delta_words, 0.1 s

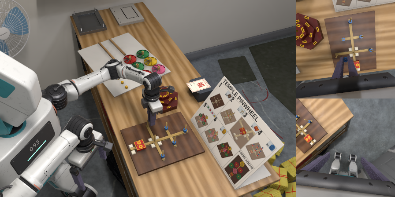R -206 924 511, 0 100 0, -44 0 -90, 128. L 11 1037 833, -1 100 0, 37 0 -93, 16. Base. Camera 1160, 0 73 69, 100 0 0

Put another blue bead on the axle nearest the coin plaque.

R right 0 tipaway 0 L right 12 down 9 near 31 tipaway 0 close 16 B500500500
